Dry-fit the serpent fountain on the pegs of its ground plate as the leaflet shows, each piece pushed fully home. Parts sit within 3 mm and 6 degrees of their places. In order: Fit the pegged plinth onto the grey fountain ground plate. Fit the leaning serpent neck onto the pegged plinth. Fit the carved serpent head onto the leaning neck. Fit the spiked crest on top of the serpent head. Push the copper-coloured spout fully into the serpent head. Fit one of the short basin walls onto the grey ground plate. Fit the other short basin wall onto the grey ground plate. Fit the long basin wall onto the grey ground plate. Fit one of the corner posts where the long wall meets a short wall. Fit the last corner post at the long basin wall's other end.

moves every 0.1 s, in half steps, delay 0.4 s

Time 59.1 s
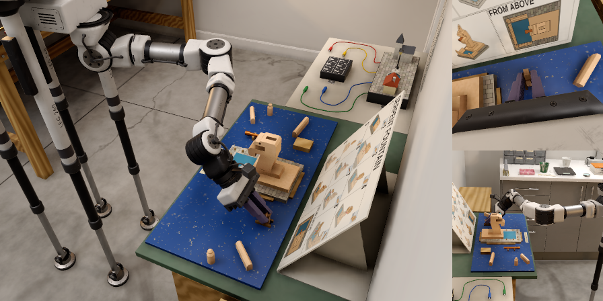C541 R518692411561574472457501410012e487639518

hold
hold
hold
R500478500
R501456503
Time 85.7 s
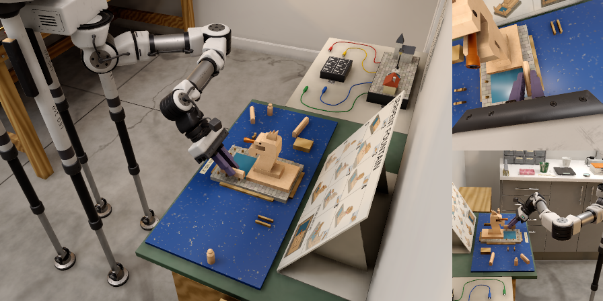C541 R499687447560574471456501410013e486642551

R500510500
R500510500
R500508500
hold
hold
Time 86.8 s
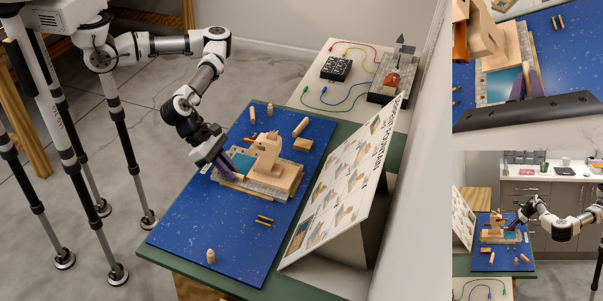C541 R499690447561574471457501410013e486644551

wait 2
R492478504500502500500
R485456514500504500505
R489446541500512500500
R497450568501522503500
R509460590501532503500
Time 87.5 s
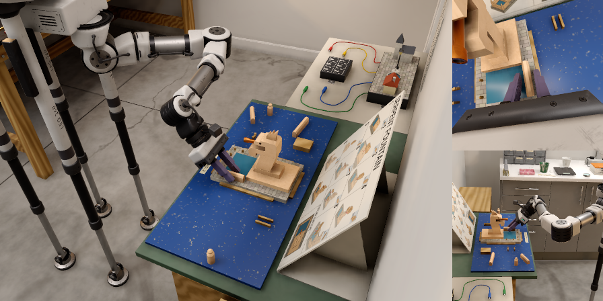C541 R498690447561574471456501410026e486644551

R515474599502538501500
R519486600503542502500
R521492601502546504500
R524496601502548504500
R525500602502550501500
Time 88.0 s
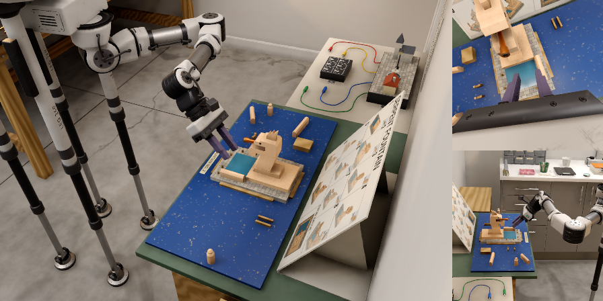C541 R497679460555575463443500418031e480639571

R525502602502550501500
R525506602502550501500
R525510602503548502500e449544528
R528514601504544501500
R527524598503540499500
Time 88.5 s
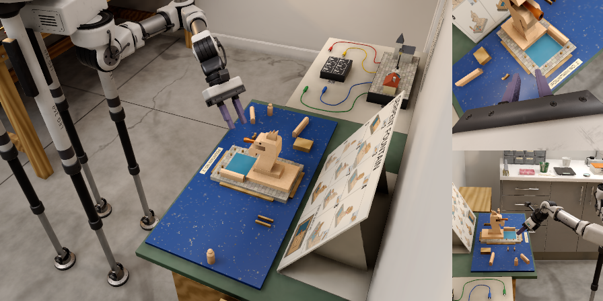C541 R503676487534576445415500448031e454639604

R528530591503536499500
R522536563502526501500
R515534535502516501500
R508528510503508499500
R503518499
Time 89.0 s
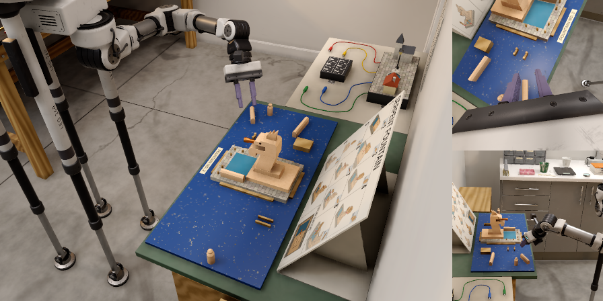C541 R510680514509577437401500486031e440649612

hold
R500502500502500501500
R500500500
hold
hold
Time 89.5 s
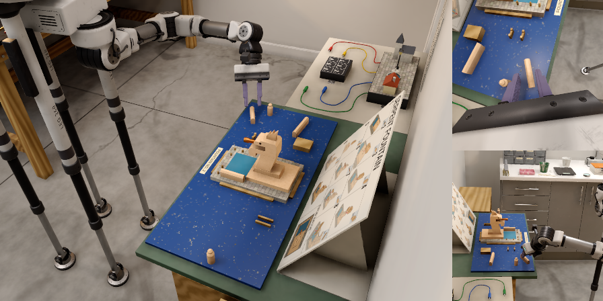C541 R514687523500578437400500500031e440654611

hold
R498512492498502499500
R498526484
R498530482
R500524486
R500516490498500499500
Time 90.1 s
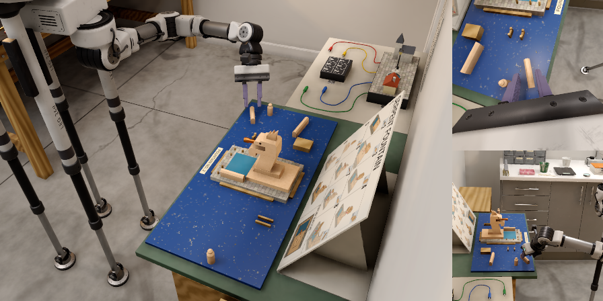C541 R514688522500578438400500500031e441654611

R499510494
hold
hold
R500500500500500500485
hold
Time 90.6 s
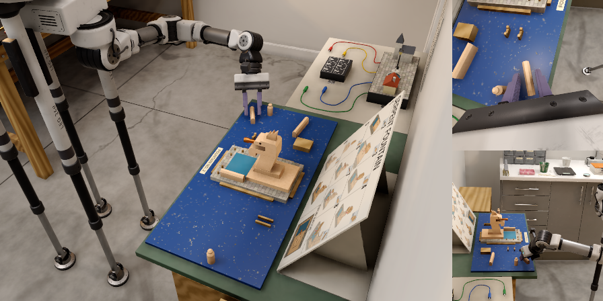C541 R514693519500578437400500501031e441657610

hold
hold
hold
hold
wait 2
R500500500500500500497
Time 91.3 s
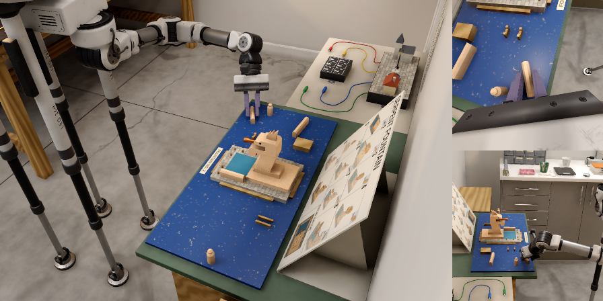C541 R513694518500577437400501501016e441658610

hold
hold
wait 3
R501480496502494501500
R500460486502486501500
R498448457500472500500
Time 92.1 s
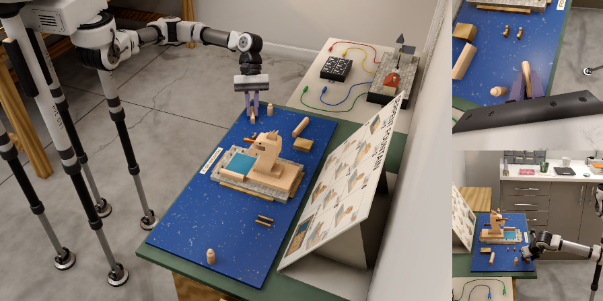C541 R513694518500577437400501501013e441658610

R496448432500458500500
R494458416500448500500
R495468415498442499500e533442486
R496478417497440501500
R495486419499440502500
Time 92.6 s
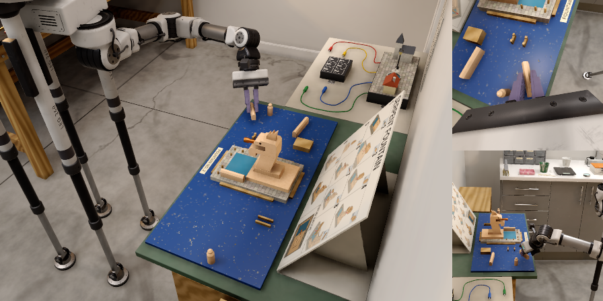C541 R514687515507578438401500490013e442653610

R494492416500440500500e580460439
R495498415498440499500
R497510416498444499500
R495522422498450499500
R497528445498464499500
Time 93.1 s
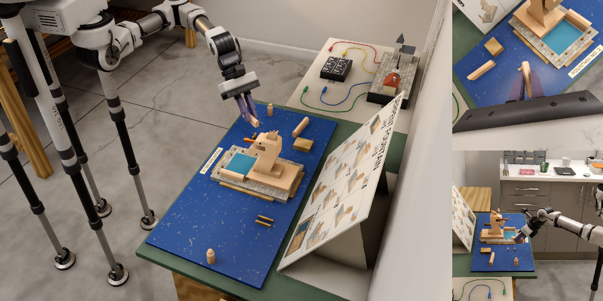C541 R512679493536578449418500442013e453637605

R497530472498478499500
R498522492500490500500
R499516497
hold
hold
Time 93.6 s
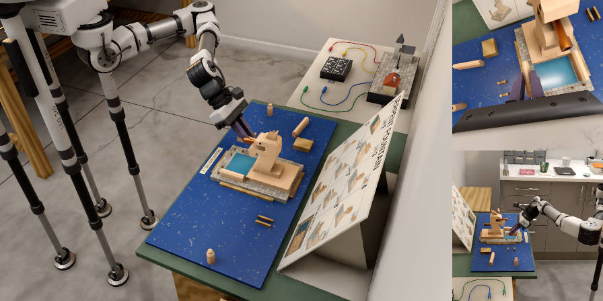C541 R511684472556578471454500411013e476637579

hold
hold
hold
R500504500
R500508500
R500508500
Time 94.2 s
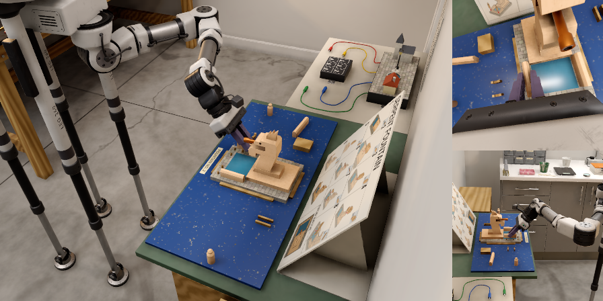C541 R511686471557578473456501410013e476638578

R499508502
R499506502
R500506500
R500508500
R500510500500498500500
R500510500
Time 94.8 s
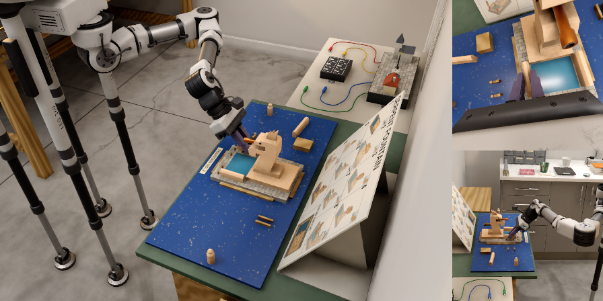C541 R511688471557578473456501410013e476639578

R500508500
R502506501
hold
hold
R500502500
